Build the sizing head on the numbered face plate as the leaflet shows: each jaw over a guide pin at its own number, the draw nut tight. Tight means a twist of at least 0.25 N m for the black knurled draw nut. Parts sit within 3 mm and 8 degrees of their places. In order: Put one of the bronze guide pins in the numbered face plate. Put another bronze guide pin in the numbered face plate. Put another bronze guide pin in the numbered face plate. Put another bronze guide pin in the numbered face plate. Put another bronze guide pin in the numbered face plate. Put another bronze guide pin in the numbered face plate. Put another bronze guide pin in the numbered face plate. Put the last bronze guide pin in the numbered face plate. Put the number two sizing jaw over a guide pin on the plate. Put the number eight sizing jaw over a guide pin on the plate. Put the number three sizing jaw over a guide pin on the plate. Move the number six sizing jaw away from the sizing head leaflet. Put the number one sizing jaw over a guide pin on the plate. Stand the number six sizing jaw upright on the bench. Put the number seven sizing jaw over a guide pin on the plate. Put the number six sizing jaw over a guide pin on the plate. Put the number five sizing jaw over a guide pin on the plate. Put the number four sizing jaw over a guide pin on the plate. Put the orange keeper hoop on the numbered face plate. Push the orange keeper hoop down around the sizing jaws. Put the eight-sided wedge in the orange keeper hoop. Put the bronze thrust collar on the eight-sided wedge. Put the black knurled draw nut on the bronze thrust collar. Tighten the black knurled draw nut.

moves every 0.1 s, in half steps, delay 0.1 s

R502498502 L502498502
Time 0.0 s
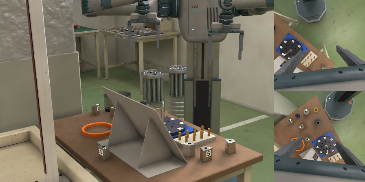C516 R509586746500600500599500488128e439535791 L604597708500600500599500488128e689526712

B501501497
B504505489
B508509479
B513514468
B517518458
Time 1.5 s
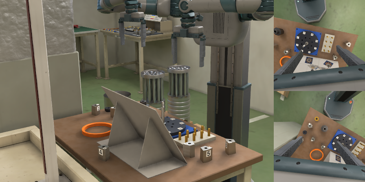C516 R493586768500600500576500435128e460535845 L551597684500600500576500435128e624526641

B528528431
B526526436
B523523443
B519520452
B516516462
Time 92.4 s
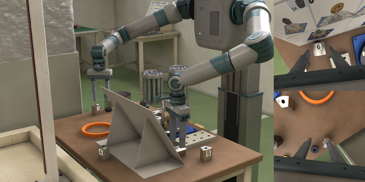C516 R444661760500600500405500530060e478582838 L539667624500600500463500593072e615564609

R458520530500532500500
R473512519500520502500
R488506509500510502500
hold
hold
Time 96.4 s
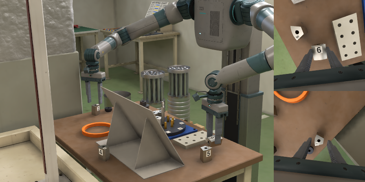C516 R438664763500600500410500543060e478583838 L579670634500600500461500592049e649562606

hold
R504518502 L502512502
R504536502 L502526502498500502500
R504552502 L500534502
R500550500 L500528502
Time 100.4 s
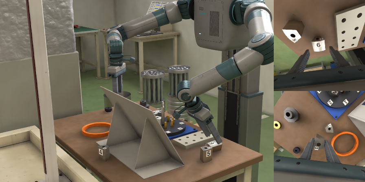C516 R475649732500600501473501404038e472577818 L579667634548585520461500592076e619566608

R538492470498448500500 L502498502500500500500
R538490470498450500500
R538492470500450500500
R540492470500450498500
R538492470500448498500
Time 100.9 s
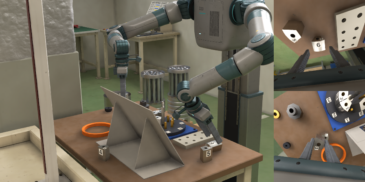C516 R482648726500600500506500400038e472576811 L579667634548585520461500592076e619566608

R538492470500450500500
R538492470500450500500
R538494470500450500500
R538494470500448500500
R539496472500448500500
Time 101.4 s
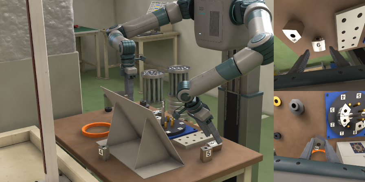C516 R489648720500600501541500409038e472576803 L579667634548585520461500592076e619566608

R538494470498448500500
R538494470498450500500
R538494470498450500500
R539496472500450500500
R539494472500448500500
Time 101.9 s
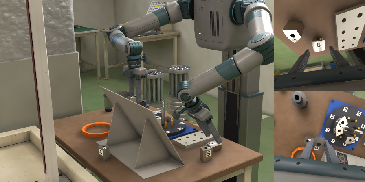C516 R498648712500600500573500432038e473575794 L579667634548585520461500592076e619566608

R539496472500448500500
R537494472500448500500
R536494470500450500500
R536492470500450500500
R539494472500450500500
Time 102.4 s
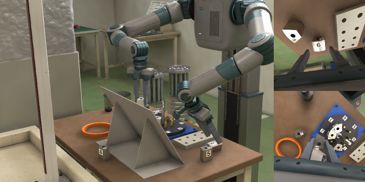C516 R505648706500600501593500463037e474573786 L579667634548585520461500592076e619566608

R539492472498448500500
R539494472498448500500
R539496472498448500500
R539502472500450500500
R537506472500452500500
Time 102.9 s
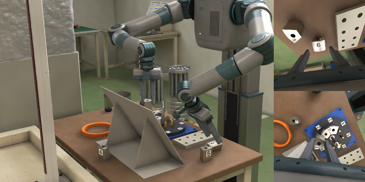C516 R513648699500600500600500499037e477572777 L579667634548585520461500592076e619566608

R531510476500458500500
R525512481500466500500
R515508489498478500500
hold
hold
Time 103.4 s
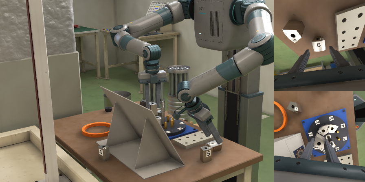C516 R517651696500600500598500518037e479573772 L579667634548585520461500592076e619566608

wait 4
R500494504
R500494506
hold
hold
hold
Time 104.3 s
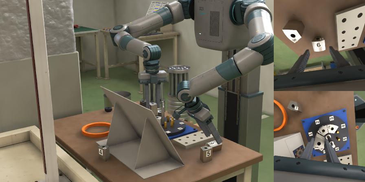C516 R517651696500600500598500518037e479573772 L579667634548585520461500592076e619566608

hold
R500500502502500500500
R500506502504500502500
R500510502
R500512502
R500508502
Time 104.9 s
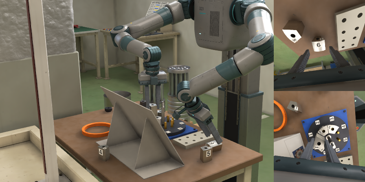C516 R516653696500600502598500518037e479573771 L579667634548585520461500592076e619566608

hold
hold
hold
R502506504
R502518504
R502526504
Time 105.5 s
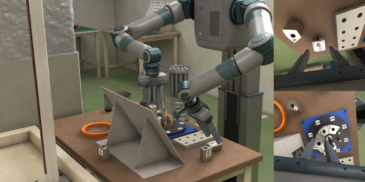C516 R516655696499600502598500518037e480575771 L579667634548585520461500592076e619566608

R500524502
R500514502
hold
hold
hold
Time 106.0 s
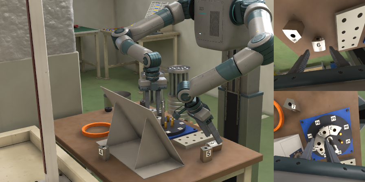C516 R516659696499600502598500518037e481577771 L579667634548585520461500592076e619566608

R502512504 L502516502
R502528504 L502534502
R502536504 L502546504
R500532502 L500546504
R500520502 L500530504
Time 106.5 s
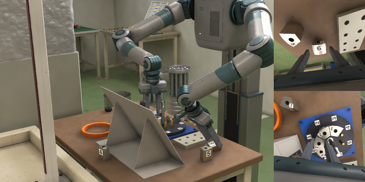C516 R516665696500600502598500518037e482580771 L579674634549585521461500592076e617569610

hold
hold
R500502504500500500510 L500500502500500502460
R500502504500500500507 L500498502500500500460
L500498502500500500460
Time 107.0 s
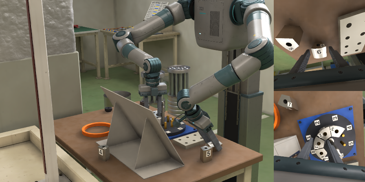C516 R516666696500600502598500518044e482580771 L580676634548585521461500592049e617571610

L500498502498500500460
R502494502 L500496502498500500490
R502474502 L502486500500506500490
R500452502500502500500 L506474498500512500490
R498448504500508500500 L510468493500524500500
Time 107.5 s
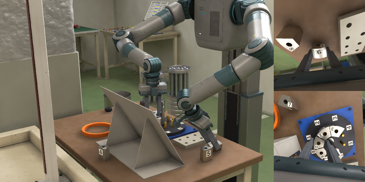C516 R516663696500600502598500518044e481579771 L580675634549585519463500593049e617570610

R496458506500516500500 L513468489500534500500
R495476510500526500500 L515470487498540506500
R491484511500536500500 L511472485497542514500
R489490511500544500500 L507476486497538524500
R489492511500550500500 L505482490498534530500
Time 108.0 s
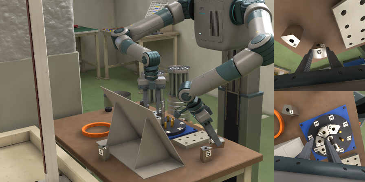C516 R514657697500600502600500495044e480577772 L582670630544590504491500600049e621565608

R489494513500552500500 L504486492500530534500
R489494513500552500500 L500486494500528538500
R487494513500550500500 L498486494502526540500
R487494513500550500500 L498486496504526542500
R487494513500550500500 L498486498504524542500
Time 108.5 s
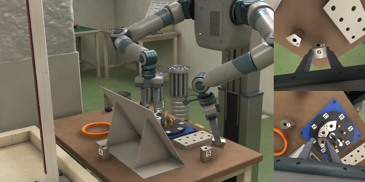C516 R512657699501600502592500460044e479578776 L582668629517598498511500599049e639561605

R487494511500550500500 L496486498506522542500
R487496511500550500500 L496486500508522544500
R487498513500550500500 L496486500510522544500
R487498513500552500500 L498486500510522544500
R487496513500552502500e503518516 L496484500512520543500
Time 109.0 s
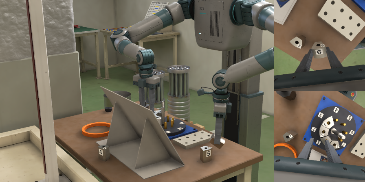C516 R509656701502600502571500430044e479580779 L581666628487599504527499596049e660557607

R487498511500552502500 L498484502512520541500
R487498511500550502500 L498484502514520541500
R487498511498550500500 L498486504516520541500
R487498513498550500500 L498486502516520541500
R489498511498546500500 L498488502516518539500
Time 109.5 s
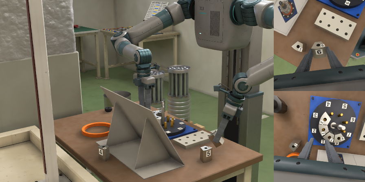C516 R506656703501600501542500409044e479584783 L581665629461590519542499591049e675554611

R489498511500542500500 L500488500516516535500
R491500511500538500500 L500490500514514531500
R491500511500538500500 L500492500514514529500
R491500511500536500500 L500494500514514529500
R491498511500538500500 L502494502516516529500e508528508
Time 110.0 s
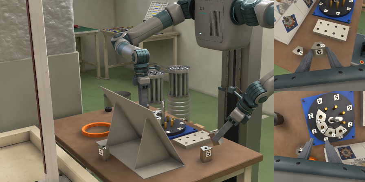C516 R504656704502600500518500402044e479585786 L581664629447578532551499586049e680554613

R491498511500540500500 L504494502518520531500
R489498511500544502500 L504494504520522531500
R487498511500548502500 L504494504522524533500
R487500511500550502516 L504494504524526533500
R487502513500550500500 L508496504526530531500
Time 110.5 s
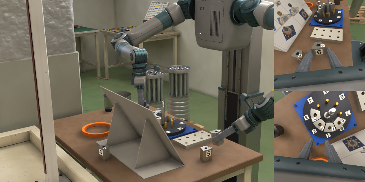C516 R502656705501600500486500401061e479588788 L582664629439560552564498577049e679562614

R487502513500550500500 L512500503523534527500
R487500511500550500500 L516504503517538519500
R487500511500550500500 L522510503513542513500
R487500511500550500500 L524512501506546506500
R487502513500552500500 L526514499504544502500
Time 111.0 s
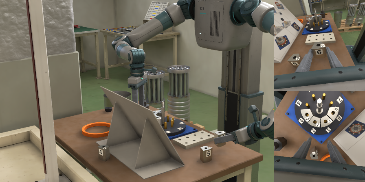C516 R498657707501600500449501414060e480590791 L586666629452544576584500554049e667574613

R487502513500552502500 L524512499500538500500
R487502513500552502500 L518508499500528500500
R489502513500550502500 L512504501500518500500
R489502513500550500500
R487502513500550500500e511520509
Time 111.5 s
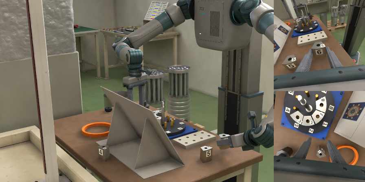C516 R496658709501600500422500438060e481593793 L588668628465544583592500539049e659579613

R485500513500550500500
R487502513500550500500
R487500513500550502500
R487500511500550502500
R487500511500552502500
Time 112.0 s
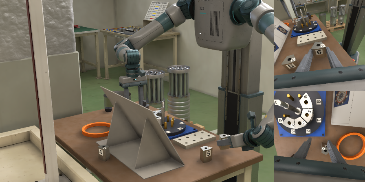C516 R493658711500600500405500470060e483596796 L588669628465544583592499539049e658579613

R489502513500552500500
R487502513500550500500
R487502513500550500500 L500494504
R487502513500550500500
R487502513500550500500
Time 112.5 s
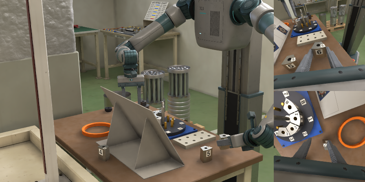C516 R490659713501600500400501506060e484599798 L588669628465544583592499539049e658579613

R487502513500550502500
R487504513500550502500
R487504513500552500500
R487504513500552500500
R487504511500552500500
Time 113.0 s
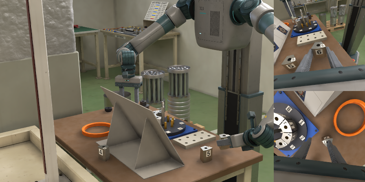C516 R487660715500600500407500538060e486602800 L588668628465544583592499539049e659579613

R489504513500550500500
R489504513500550500500
R487504513500550502500
R487506511500550502500e502504504
R487506511500550500500e498498504
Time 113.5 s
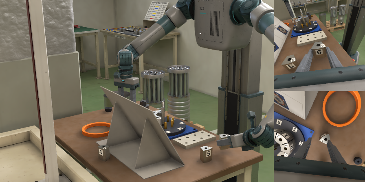C516 R484661717500600500429500571060e487605801 L588668628465544583592499539049e659579613

R487506511500550500500e498500504
R489504513500550500500
R489506513500550500500
R489506513500550500500
R489504511500546502500
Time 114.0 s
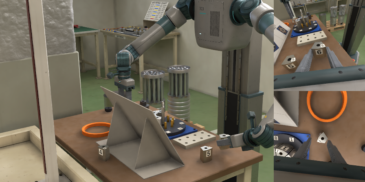C516 R481663719501600500458500591060e488606803 L588668628465544583592499539049e659579613

hold
hold
hold
R500498502500502500500
hold
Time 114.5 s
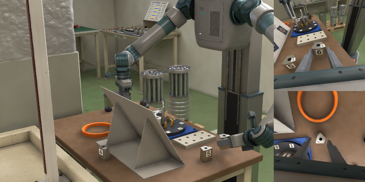C516 R481663719500600500468500595060e489607803 L588668628465544583592499539049e659579613

hold
R500498504
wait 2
L500494506
R500500504
hold
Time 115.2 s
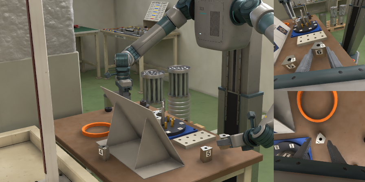C516 R481663719500600501468499595060e489607803 L588668629465544583592499539049e659579613

hold
R500498504
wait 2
R498500506498512500500
R494502508498528500500
R492504508500536500500e502502502
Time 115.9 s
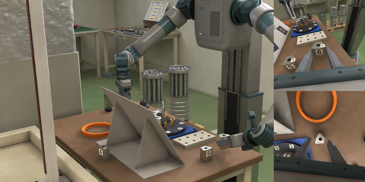C516 R480663720500600500476500597060e489608804 L588668629465544583592499539049e659579613

R492502508500534500500e492488500
R494500506500522500500e488484501
R496500504500512500500
hold
hold
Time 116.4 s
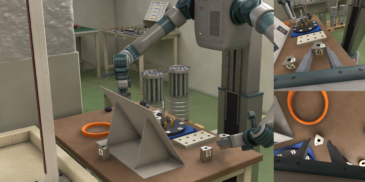C516 R479664720500600500489500599060e488606805 L588668629465544583592499539049e659579613

hold
R502516504 L500510502500500498500
R500536504 L500524500
R502550504 L500532502
R500552502 L500528502
R500536502 L500516502
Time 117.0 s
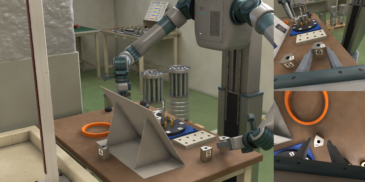C516 R479670720501600501489499599060e490608805 L588673628465544583592498539049e656582613

hold
L502498504
R502500504498500500460 L502498504500500500516
R502498504500500500460
R500498502500500500460
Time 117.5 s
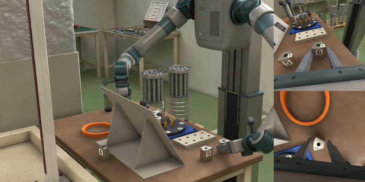C516 R479673720500600500489500599044e490609805 L588674628465544583592499539064e655583614

R500498502500500500462
R502494502 L502494500
R506476498 L505476490
R513452489 L511454479
R533426472 L515440475500502500500e509464487
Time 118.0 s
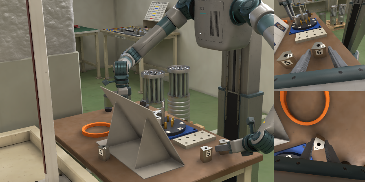C516 R480671720500600500489500599038e490609804 L589672627465544583592498539065e656582613

R554410457500498500500e483470449 L513438477500506502500
R571406440500496502500e470448433 L509446489500518502500
R579410432500496500500e468434422 L506456500500528500500
R584420425500496500500e469426412 L505466510496538498500
R588428423500496498500e477426405 L505474514494544498500
